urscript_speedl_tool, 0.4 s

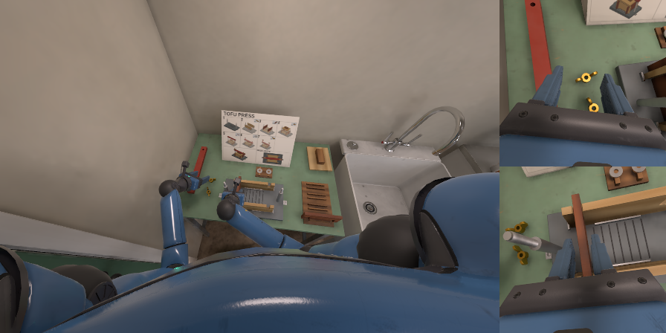R -63 761 330, 8 77 64, 99 0 -12, 28. L -252 766 421, 31 70 65, 91 -1 -42, 60. Base. Camera 870, 0 85 53, 100 0 0

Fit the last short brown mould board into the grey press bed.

speedl(in_tool([-0.004, 0.094, -0.117, -0.32, -0.05, 0.38]), a=5) # right
rq_move(146) # right
speedl(in_tool([0.000, 0.000, 0.000, 0.00, 0.00, 0.00]), a=5) # left
rq_move(91) # left
set_base([0.000, 0.000, 0.000])
